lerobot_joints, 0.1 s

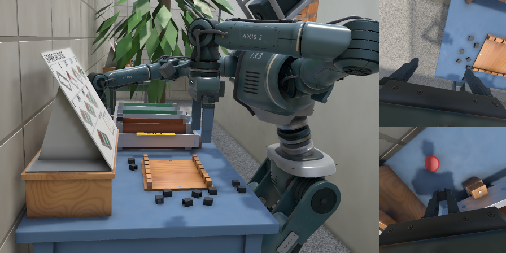R joints 84 23 -93 54 -91 82 48, 606 -197 52, 0 0 -100, -30 -95 0, 18. L joints -13 105 25 122 108 -92 37, 338 362 224, 0 1 -100, 0 -100 -1, 110. Torso joints 360. Base. Camera 496 1151 417, -16 -96 -22, -99 15 5
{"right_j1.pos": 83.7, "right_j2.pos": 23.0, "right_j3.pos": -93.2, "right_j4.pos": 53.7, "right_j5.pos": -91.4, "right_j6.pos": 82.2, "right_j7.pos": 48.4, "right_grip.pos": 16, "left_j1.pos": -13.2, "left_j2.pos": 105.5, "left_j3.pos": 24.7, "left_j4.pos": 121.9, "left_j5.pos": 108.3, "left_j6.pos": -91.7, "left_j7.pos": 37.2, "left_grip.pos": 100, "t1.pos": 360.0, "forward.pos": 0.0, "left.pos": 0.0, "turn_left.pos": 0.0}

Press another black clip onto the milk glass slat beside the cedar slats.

{"right_j1.pos": 88.1, "right_j2.pos": 25.8, "right_j3.pos": -92.0, "right_j4.pos": 55.9, "right_j5.pos": -89.9, "right_j6.pos": 87.0, "right_j7.pos": 47.7, "right_grip.pos": 1, "left_j1.pos": -13.1, "left_j2.pos": 105.5, "left_j3.pos": 24.7, "left_j4.pos": 121.9, "left_j5.pos": 108.2, "left_j6.pos": -91.7, "left_j7.pos": 37.2, "left_grip.pos": 100, "t1.pos": 360.0, "forward.pos": 0.1, "left.pos": 0.0, "turn_left.pos": 0.0}
